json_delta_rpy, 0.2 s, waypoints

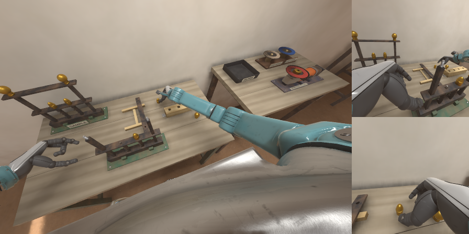R 647 -120 60, 31 50 -81, 85 -53 0, 31, tips 15 15 124, 15 78 125, 6 43 74. L 376 282 202, 0 -71 -71, -100 0 0, 37, tips 15 -11 124, 15 -83 126, 6 -44 74. Base. Head -21 57. Camera 125 -24 634, 51 -19 -84, -35 -94 0

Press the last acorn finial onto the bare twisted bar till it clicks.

{"right": {"position": {"x": 3.8, "y": 2.4, "z": -4.6}, "rotation": {"roll": -0.5, "pitch": 0.5, "yaw": 1.7}, "thumb": {"thumb_x": -0.2, "thumb_y": 0.1, "thumb_z": 0.0}, "middle": {"middle_x": 0.0, "middle_y": 0.0, "middle_z": 0.1}}, "left": {"position": {"x": 0.0, "y": -0.4, "z": 0.4}, "rotation": {"roll": 0.0, "pitch": 0.2, "yaw": -0.1}, "grip": 0.37, "thumb": {"thumb_x": -0.7, "thumb_y": -0.1, "thumb_z": 0.0}, "index": {"index_x": 0.1, "index_y": 0.1, "index_z": -0.4}, "middle": {"middle_x": 0.0, "middle_y": 0.3, "middle_z": -0.3}}, "base": {"forward": -0.4, "left": 0.4, "turn_left": 0.0}, "head": {"pan": 0.1, "tilt": 0.0}}
